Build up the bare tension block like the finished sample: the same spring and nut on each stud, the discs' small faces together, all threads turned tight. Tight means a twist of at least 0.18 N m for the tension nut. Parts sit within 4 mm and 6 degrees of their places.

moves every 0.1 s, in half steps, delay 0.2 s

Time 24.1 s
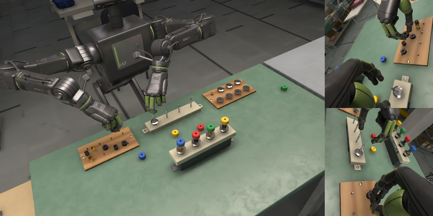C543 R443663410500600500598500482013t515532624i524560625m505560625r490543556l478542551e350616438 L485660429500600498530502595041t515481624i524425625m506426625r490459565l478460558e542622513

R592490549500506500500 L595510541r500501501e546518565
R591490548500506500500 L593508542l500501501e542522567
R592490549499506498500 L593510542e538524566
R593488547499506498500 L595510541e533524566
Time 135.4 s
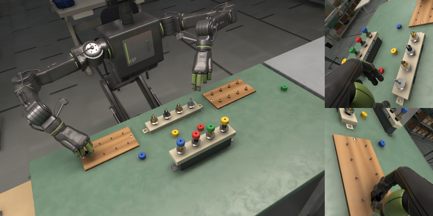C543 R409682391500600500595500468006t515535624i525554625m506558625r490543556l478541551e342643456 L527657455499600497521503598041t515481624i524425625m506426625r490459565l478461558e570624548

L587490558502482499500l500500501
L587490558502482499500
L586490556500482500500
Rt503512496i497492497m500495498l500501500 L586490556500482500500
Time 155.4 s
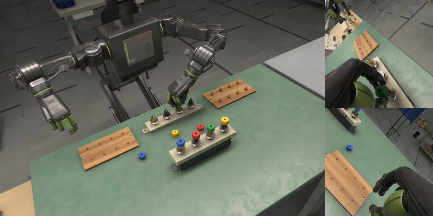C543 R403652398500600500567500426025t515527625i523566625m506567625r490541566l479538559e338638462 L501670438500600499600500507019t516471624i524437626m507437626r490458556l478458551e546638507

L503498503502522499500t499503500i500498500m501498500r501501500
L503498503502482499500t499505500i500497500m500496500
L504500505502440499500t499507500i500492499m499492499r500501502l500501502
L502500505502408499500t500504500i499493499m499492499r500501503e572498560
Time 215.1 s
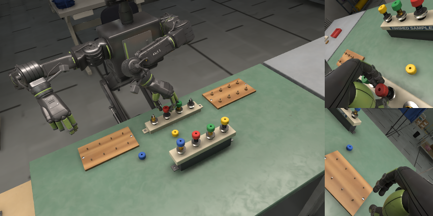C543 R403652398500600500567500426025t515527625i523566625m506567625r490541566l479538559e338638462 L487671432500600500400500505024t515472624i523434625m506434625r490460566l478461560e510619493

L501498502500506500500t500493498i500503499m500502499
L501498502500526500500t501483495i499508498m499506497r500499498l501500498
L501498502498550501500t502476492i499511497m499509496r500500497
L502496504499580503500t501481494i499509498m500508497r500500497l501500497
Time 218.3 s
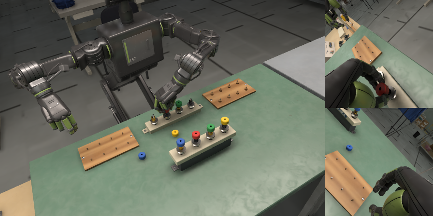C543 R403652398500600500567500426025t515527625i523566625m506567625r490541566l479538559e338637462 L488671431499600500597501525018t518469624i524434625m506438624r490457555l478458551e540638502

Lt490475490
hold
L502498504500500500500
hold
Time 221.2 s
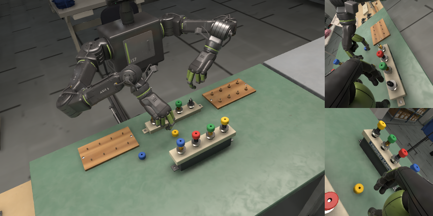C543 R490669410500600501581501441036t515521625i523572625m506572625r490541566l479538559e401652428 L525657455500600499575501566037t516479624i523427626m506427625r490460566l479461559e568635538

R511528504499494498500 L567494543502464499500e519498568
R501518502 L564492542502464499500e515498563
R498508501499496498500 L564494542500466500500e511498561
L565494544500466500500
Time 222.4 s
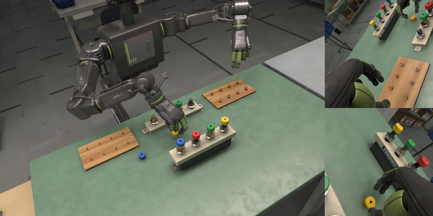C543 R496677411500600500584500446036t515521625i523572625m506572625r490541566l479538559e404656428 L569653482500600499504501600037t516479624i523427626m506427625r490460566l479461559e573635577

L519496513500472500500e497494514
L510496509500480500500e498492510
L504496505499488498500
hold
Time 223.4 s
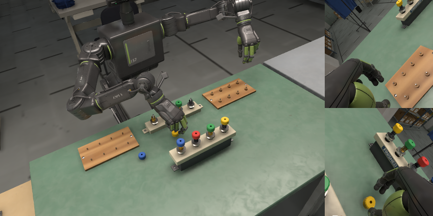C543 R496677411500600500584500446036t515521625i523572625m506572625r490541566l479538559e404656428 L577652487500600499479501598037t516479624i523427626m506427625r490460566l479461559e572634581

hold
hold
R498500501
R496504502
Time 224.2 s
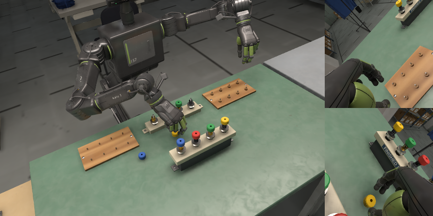C543 R495680412500600500584500446036t515521625i523572625m506572625r490541566l479538559e403657429 L576652486500600500479500598037t516479624i523427626m506427625r490460566l479461559e573634580

R496516502
R496508502
R498504501
hold
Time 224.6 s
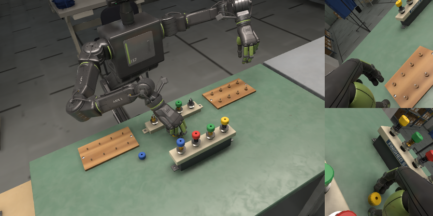C543 R495684412500600500584500446036t515521625i523572625m506572625r490541566l479538559e402659429 L576652486500600500479500598037t516479624i523427626m506427625r490460566l479461559e573634580

Rt500507500i500495500m500495500
hold
R498498501500502500500i500495500m500495500
Rt500505500i500495500m500495500
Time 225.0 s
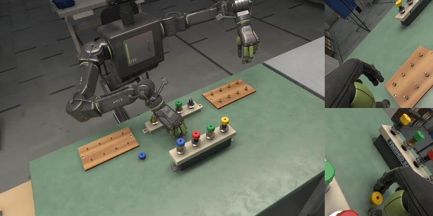C543 R495684412500600500584500446030t515524625i523570625m506570626r490541566l479538559e402660429 L576652486500600500479500598037t516479624i523427626m506427625r490460566l479461559e573634580

Rt500505500i500495500m500495500
Rt500500499i500499500m500495500
Rt500504499i500498499m500498499
Rt501511497i499495498m500496498r500500498l500501499
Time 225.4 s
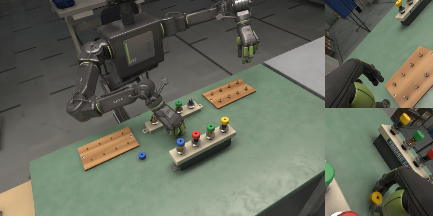C543 R495684412500600500583500445022t515528625i524565626m506565626r490541566l479538559e402659429 L576652486500600500479500598037t516479624i523427626m506427625r490460566l479461559e573634580

R496494502t502515496i499493498m500495497r500500497l501500497
R496488502
R498468501r500500497l501500497
R501446502t501512497r500500497
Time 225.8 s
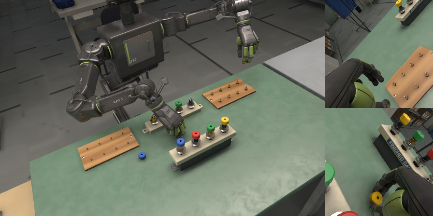C543 R495684412500600500583500445020t515530624i524565625m506564625r490541564l479539557e402659429 L576653486500600500479500598037t516479624i523427626m506427625r490460566l479461559e573634580

R506424515500498500500l500500498
R516414532500494500500r500500497l500500498
R532432558500488500500e538462497
R543458579500486500500
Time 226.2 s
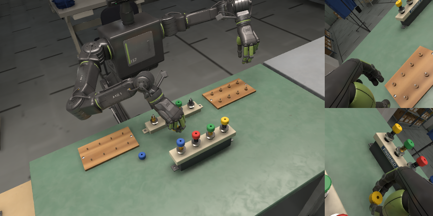C543 R496672414500600500584500446020t515530624i524565625m506564625r490540561l479539554e406653428 L576652486500600500479500598037t516479624i523427626m506427625r490460566l479461559e573634580

R548472590500486500500t501513496r499501497l500501498
R549476592502484499500
R544480585502484499500
R538486577500484500500
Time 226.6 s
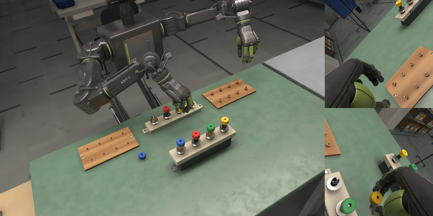C543 R506663431500600500589500455020t515530624i524565625m506564625r490541558l479540552e418648429 L576653486500600500479500598037t516479624i523427626m506427625r490460566l479461559e573634581

R526500554500486500500r500502499l500501500 L496496500
R515512530502488499500
R506514513501490497500i499492498m499494498
R499508503499492498500t501514496l500501499
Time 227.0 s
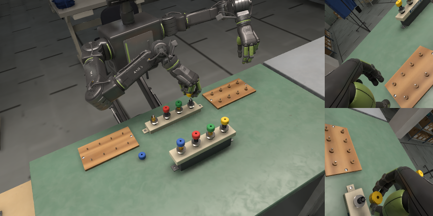C543 R514662445499600500594501465019t515530624i524565625m507564625r490542556l478541551e426648431 L576652487500600500479500598037t516479624i523427626m506427625r490460566l479461559e573634580

R496504500m500493498
hold
hold
R498498501t501515496i499491498
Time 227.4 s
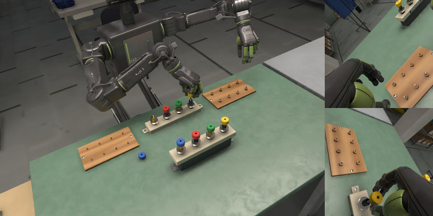C543 R514664446500600500595500469019t515530624i524565625m506564625r490543556l478542551e425649431 L576652486500600500479500598037t516479624i523427626m506427625r490460566l479461559e573634580

Rm499493497
R498500501
R496502500
R496506500
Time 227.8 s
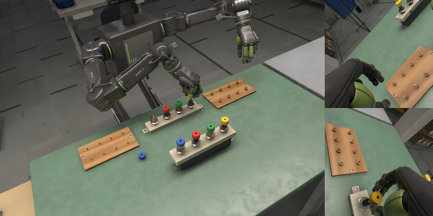C543 R514664446500600500595500469019t514530624i524565626m506564625r490543556l478542550e425649431 L576652486500600500479500598037t516479624i523427626m506427625r490460566l479461559e573634580

R496506500t502516495
R496506502i498491497m500493497
R496508502t503517495
R498510501
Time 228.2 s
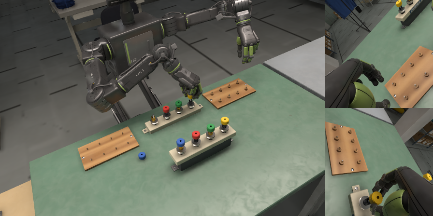C543 R514665446500600500595500469019t514530624i524565626m506564625r490543556l478542550e425650431 L576652486500600500479500598037t516479624i523427626m506427625r490460566l479461559e573634580

R498510501
R498508501
R496506500
R496504500
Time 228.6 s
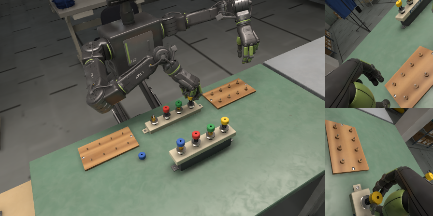C543 R514668446500600500595500469019t515530624i524565625m506563625r490543556l478542550e424652431 L576652486500600500479500598037t516479624i523427626m506427625r490460566l479461559e573634580

hold
R498500501
hold
R498500501500504500500t502518494i498490497m500493497
R498498501500520500500t502519494m500492497
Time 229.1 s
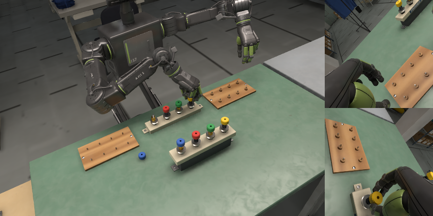C543 R514669446500600500595500469019t515530624i524565625m506563625r490543556l478542550e424652431 L576652486500600500479501598037t516479624i523427626m506427625r490460566l479461559e573634580

R498498501500540500500
R499498503500568500500i499489497e536476508
R499498503499590503500
R499498503499600503500e563438518
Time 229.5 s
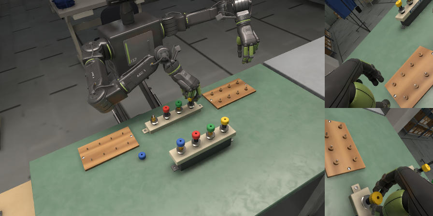C543 R514669446500600500582500443019t514530624i524564625m506563625r490543556l478542550e428650431 L576652486500600500479500598037t516479624i523427626m506427625r490460566l479461559e573634580

R499498503498602501500e560402526
R498498501498602501500e559394535
R498498501500602500500e562404547
R499498498500602500500e565410559
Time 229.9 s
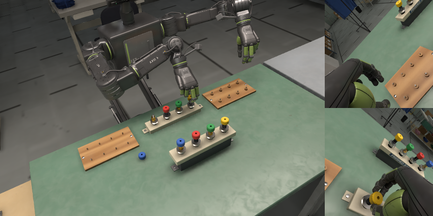C543 R514669446500600500522500402018t513530624i524564625m506563625r490543556l478542550e440633437 L576652486500600500479500598037t516479624i523427626m506427625r490460566l479461559e573634580

R499498498498604501500t505520494e566432565
R497498499498604501500e565452568
R497498497500602500500e559460570
R497498497500596500500e554466573
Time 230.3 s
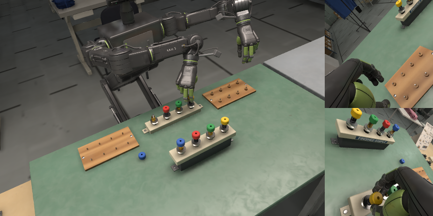C543 R514669446500600500441500419018t513530624i524564625m506563625r490543556l478542550e454618450 L576652487500600500479500598037t516479624i523427626m506427625r490460566l479461559e573634580

R497498497500586500500t504515496i498493498m500494498e551476572
R498496496500566500500t501505499i499498500m500498500e541490558
R498496496500544500500t500499500i500501500m500501500e529500542
R497498497502504499500t501497500i501503500m500503500
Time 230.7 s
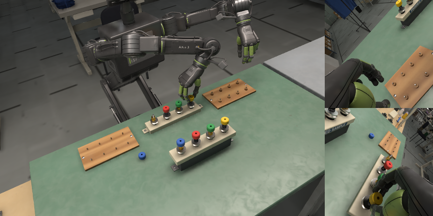C543 R514669446499600500407499464020t512529624i524564626m506564626r490543556l478542550e463613464 L576652487500600499479501598037t516479624i523427626m506427625r490460566l479461559e573634580

R497498499502464499500t502496500i501505500m500505500e483488486
R496498500502426499500t503494500i500507500m500507500r500498503l500499503e461488456
R496500502502400499500r500497504e444502433
R497498503501390497500t501498500m500503500r500498506l501498506e436508428
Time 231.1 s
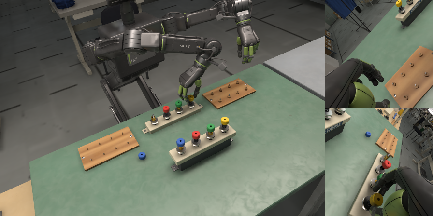C543 R514669446499600500425499434032t514523625i524570625m506570625r490542558l478541552e460610461 L576652486500600500479500598037t516479624i523427626m506427625r490460566l479461559e573634580

R499496503501388497500l501499503
R498496501501388497500
R496498502500390500500r500500502l500500502
R496500502500390500500r500500502
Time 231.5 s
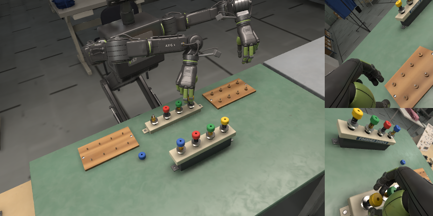C543 R514669446500600500488500401035t515522625i524572625m506572625r490540562l478540556e445610447 L576652486500600500479501598037t516479624i523427626m506427625r490460566l479461559e573634580

R496500502502390499500r500500502
R496498502502390499500r500500502l500500502
R496500500502390499500r500500502
R497500499502398499500
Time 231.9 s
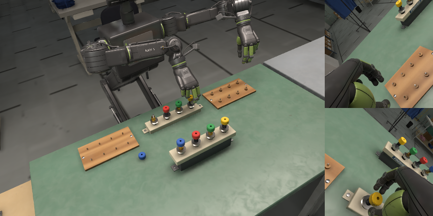C543 R514669446499600500564500424035t515522625i524572625m506572625r490540565l478540558e427614436 L576652486500600499479501598037t516479624i523427626m506427625r490460566l479461559e573634580

R497498499501406497500l501500501e453542477
R498498501501412497500
R497500499502414499500
R497500499502414499500
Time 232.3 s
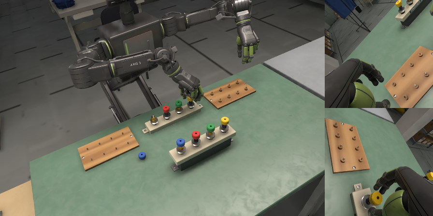C543 R514668446500600500599500485035t515522625i524572625m506572625r490540566l479539560e416623430 L576652486500600500479500598037t516479624i523427626m506427625r490460566l479461559e573634580

R499498498500408500500e533586494
R498498501500402500500e561598504
R498502501502400499500
R498500501501402497500t500503500i500497500m500497500
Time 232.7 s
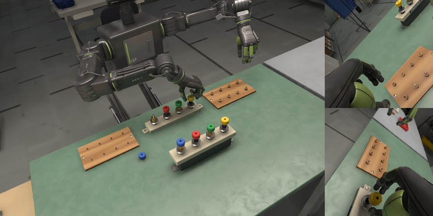C543 R514668446499600500587501550035t515522625i524572625m506572625r490540566l479539560e422639430 L576653486500600500479500598037t516479624i523427626m506427625r490460566l479461559e573634580

R496498502499420498500t500506500i500495500m500495500
R496498502499442498500i500495500m500495500
R497498499498466501500t500505500i500495500m500495500
Rt500505500i500495500m500495500
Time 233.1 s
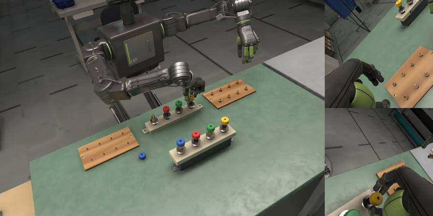C543 R514669446500600501544499590026t515527625i524567625m506567626r490540566l479539560e436642434 L576652486500600499479501598037t516479624i523427626m506427625r490460566l479461559e573634580

Rt500500499i500495500m500494500
Rt500505498i499497499m500497498
Rt501513496i499495498m500495497r500500497l500500498
R498498501499516498500t502520494i498492497m500492496
R498496501499538498500t502520494i498491497r500500497l501500497
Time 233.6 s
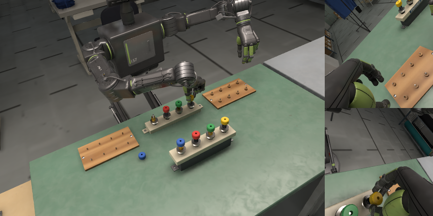C543 R514669446499600500539500592021t515529624i524564625m506564625r490540566l479539559e438642435 L576652487500600499479501598037t516479624i523427626m506427625r490460566l479461559e573634580

R498496501500566500500m500491496r500500497e441500476
R499498503500592500500i499490497r500500497l501500498
R498498501500602500500r500500497l500500498
R498496501500602500500m499492497r500500497l500500498
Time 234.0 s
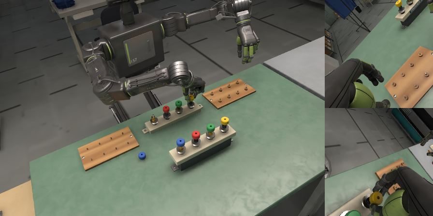C543 R514669446499600500569501573019t515530624i524564625m506564625r490540562l479540556e427642431 L576652486500600500479500598037t516479624i523427626m506427625r490460566l479461559e572634580

R498496501500598500500
R496498502500596500500i498491497r500501497l500501498
R498498501500594500500
R498498501500598500500
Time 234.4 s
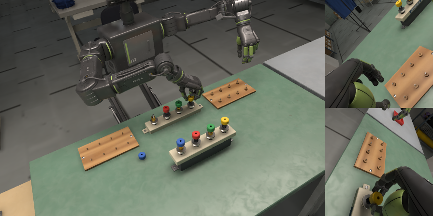C543 R514669446499600500600501507019t515530624i525564625m506564625r490540559l479540554e418636429 L576652486500600500479500598037t516479624i523427626m506427625r490460566l479461559e573634580

R498498501500602500500r500501498l500501498
R497498499500606500500
R496498500498610501500
R496498500499612503500r499502499e589470539
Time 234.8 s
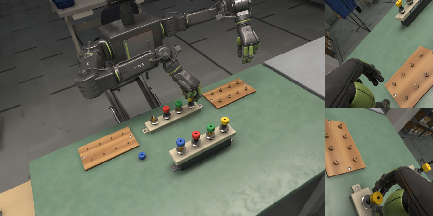C543 R514669446500600500579500439019t514530624i524564625m506564625r490541557l478541552e426629431 L576652486500600500479500598037t516479624i523427626m506427625r490460566l479461559e573634580

R496498502499612503500e589448553
R496498502499612503500e582426567
R496498500498612501500e579432575
R496496500498614501500e575472567
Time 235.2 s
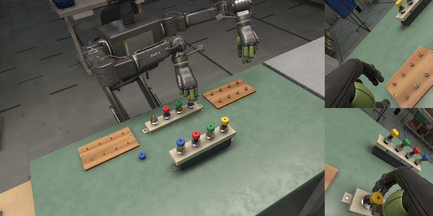C543 R514669446500600500509500400019t515530624i524564625m506564625r490543556l478541551e443618442 L576653486500600500479500598037t516479624i523427626m506427625r490460566l479461559e573634580

R496496500498612501500e571506558
R496498500500606500500e562498562
R494498501500596500500t502516495i498492498m500494498e554484568
R496496502497576499500t501507498i499497499m500497499e544486561
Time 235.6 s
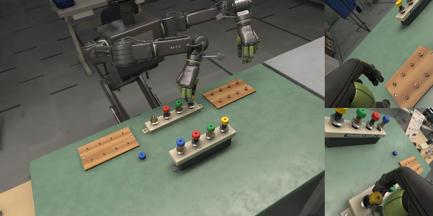C543 R514669447499600501426500433019t515529624i524564625m506563625r490543556l478541551e458614456 L576653486500600500479500598037t516479624i523427626m506427625r490460566l479461559e573634580

R496496502498554501500t500499500i500501500m500501500e535496550
R496496500500514500500t500497500i500503500m500503500
R496498500502472499500t500496500i500505500m500505500e488490492
R494500501502432499500t500495500i500506500m500507500r500498504l500500502e464492457
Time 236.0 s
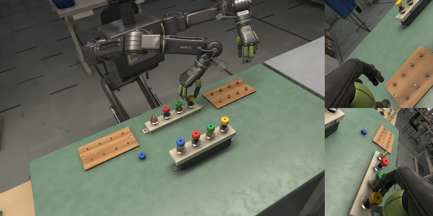C543 R514669447499600500405499467022t515527624i524565625m506564625r490543556l478541551e464612466 L576652486500600500479500598037t516479624i523427626m506427625r490460566l479461559e573634580

R496500500502404499500l500499503e448504436
R497498499501390497500r500498507l501498506e438518424
R499498498501388497500i499501500
R500496500501390497500r500500503l500500503
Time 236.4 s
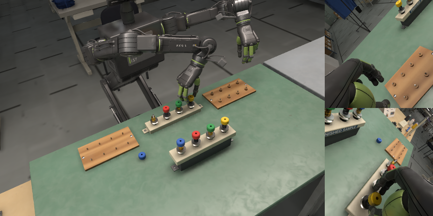C543 R514669446499600500437500423033t515522624i524571625m506571625r490541559l478541553e454612453 L576652486500600500479500598037t516479624i523427626m506427625r490460566l479461559e573634580

R498498501500390500500r500500502l500500502
R496498502500390500500r500500502l500500502
R498498501502388499500r500500502l501499502
R497500499502388499500r500500502
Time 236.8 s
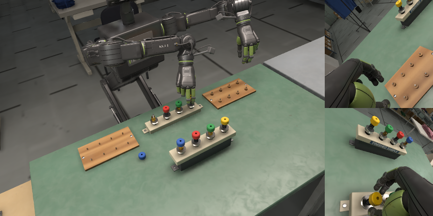C543 R514669446499600500514500401034t515522624i523571625m506571625r490541564l478540558e437611441 L576652487500600499479501598037t516479624i523427626m506427625r490460566l479461559e573634580

R497500499501390497500e416536458
R497500499501398497500
R498498501502406499500
R500500500502410499500
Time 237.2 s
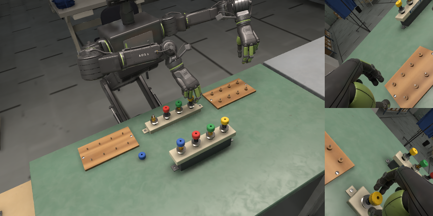C543 R514669446500600499582500443034t515522624i523572625m506571625r490541566l479539560e420619432 L576652486500600500479500598037t516479624i523427626m506427625r490460566l479461559e573634580

R499498498502412499500
R499498498502414499500
R500498500499410498500e528578494
R499500503499404498500e554596503
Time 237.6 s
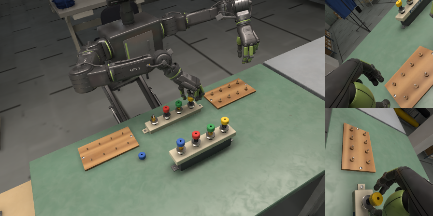C543 R514669446499600500600501506034t515522624i523572625m506571625r490541566l479539560e417629429 L576652486500600500479500598037t516479624i523427626m506427625r490460566l479461559e573634580

R496502502500400500500
R496500502500402500500
R499496503501416497500t500505500i500496500m501496500
R499498503499438498500
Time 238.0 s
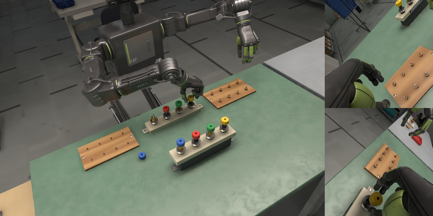C543 R514669446499600500572500569034t515522624i523572625m506571625r490541566l479539560e430642432 L576653486500600500479500598037t516479624i523427626m506427625r490460566l479461559e573634580

R496498500500462500500i500496500m500496500
R496498500500484500500t500499500i500496500m500496500
Ri500496500m500496500
R498498501i500496500m500496500
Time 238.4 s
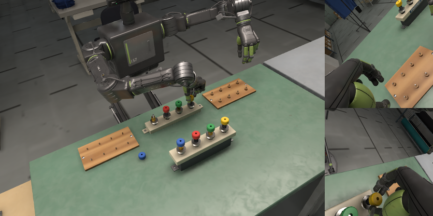C543 R514669446500600501539499592026t515526624i523567625m506567625r490541566l479539560e438642435 L576652486500600499479501598037t516479624i523427626m506427625r490460566l479461559e573634580

Ri500496500m500496500
Ri500496500m500495500
Rt500501500i501500500m499500500
Rt500505499i500498499m500499499r500500499
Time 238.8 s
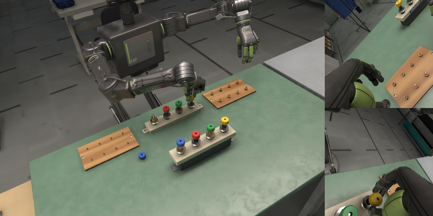C543 R515669446500600501539499592024t515524624i524563625m506563625r490541566l479539560e438642435 L576652486500600499479501598037t516479624i523427626m506427625r490460566l479461559e573634580

Rt501513497i499495498m500496497r500500497l500500498
R497498499500518500500t501519495i498491497m500492496l501500497
R498496501498542501500t501518495i498491497m499491496r500500497
R498496501498572501500t502518495i498490497r500500497l501501497
R498496501500596500500e418492473
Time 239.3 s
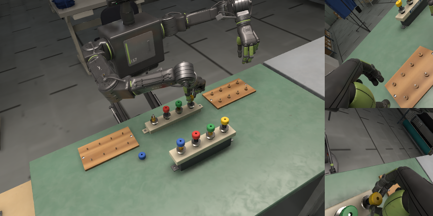C543 R515669446499600500548500588019t515528624i524563625m506562624r490540563l479539557e435642434 L576652486500600500479500598037t516479624i523427626m506427625r490460566l479461559e573634580

R496496500499604498500m500492497r500500497l500500498
R496496502499600498500r500501497l500500498
R496496502500598500500
R496496502500594500500r500501497l500501498
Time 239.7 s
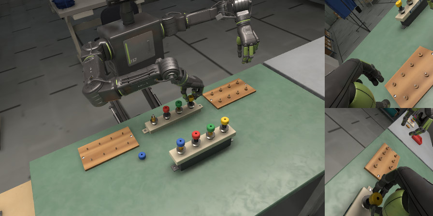C543 R515669446500600499592501538019t515528624i524563625m506561624r490540560l479539555e420639429 L576652486500600500479500598037t516479624i523427626m506427625r490460566l479461559e573634580

R496498502500594500500e506470504
R495498502501598502500
R495498504499602503500r500501499l500501499
R497498503499606503500
